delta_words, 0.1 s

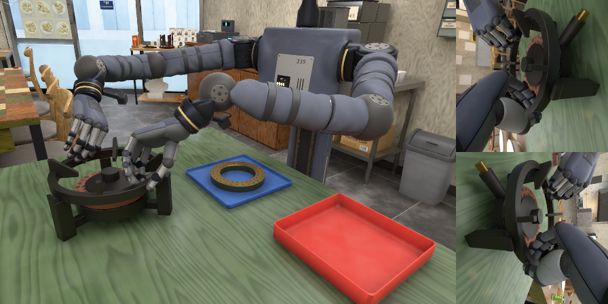R -329 292 636, -38 82 -42, 74 0 -67, 9, tips 15 37 123, 21 59 124, 4 63 125, -12 58 122, -28 60 109. L -151 292 517, -24 82 -52, 91 0 -42, 9, tips 15 -35 124, 21 -58 124, 5 -61 126, -12 -56 122, -28 -59 109. Camera 1194, 1 40 92, 100 -2 0

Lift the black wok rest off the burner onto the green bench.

R right 1 up 8 near 1 tipaway 0 close 9t503526489i500488496m500489496r500498500l500498500 L left 1 up 9 away 1 tipaway 0 close 9t503474489i499511495m500510496r500499500l500500500
